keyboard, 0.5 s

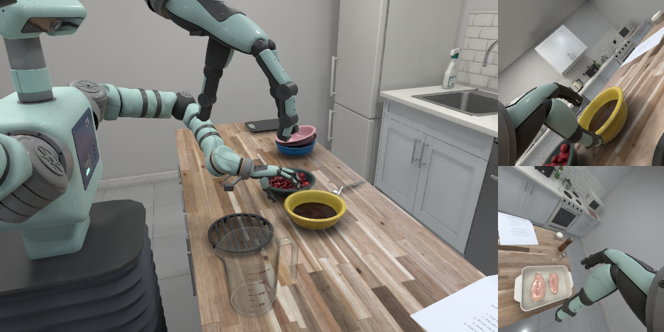R -10 93 320, 0 100 0, 82 0 -57, 81, tips 13 -10 103, 18 89 104, 3 90 105. L 83 471 858, 57 82 -6, -82 57 9, 68, tips 13 1 104, 18 -79 105, 4 -80 105. Camera 561, -2 41 91, 100 4 0

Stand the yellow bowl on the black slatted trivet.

L> d23 f41 s3 x1
